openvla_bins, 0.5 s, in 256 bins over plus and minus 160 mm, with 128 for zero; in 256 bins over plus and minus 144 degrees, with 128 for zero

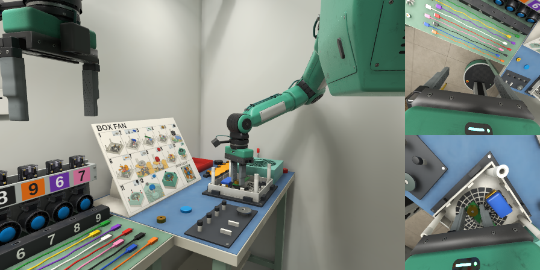R 129 165 907, -1 99 12, -49 -11 86, 34. L -204 -36 357, -1 99 13, 30 -12 95, 110. Base. Camera 336, 1 -99 -13

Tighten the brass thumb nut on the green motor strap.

128 128 128 129 75 121 79 128 128 128 128 128 128 255 128 128 128
